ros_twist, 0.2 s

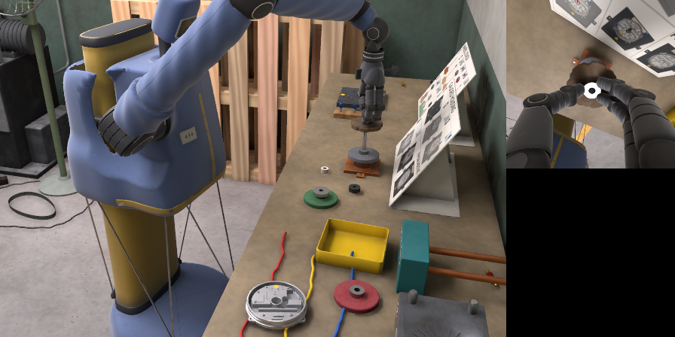R 651 220 183, 0 0 -100, 61 -79 0, 20, tips 0 -22 176, 15 19 177, -15 22 178. Base. Camera 1079 -1311 820, -42 77 -47, 88 48 -1

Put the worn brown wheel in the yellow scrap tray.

twist: {linear: {x: 0.006, y: -0.027, z: 0.133}, angular: {x: 0.09, y: -0.11, z: -0.04}}
gripper: {position: 0.005}
thumb: {thumb_x: 0.000, thumb_y: 0.000, thumb_z: 0.000}
index: {index_x: 0.000, index_y: 0.000, index_z: 0.000}
middle: {middle_x: 0.000, middle_y: 0.000, middle_z: 0.000}
cmd_vel: {linear: {x: 0.000, y: 0.000}, angular: {z: 0.00}}
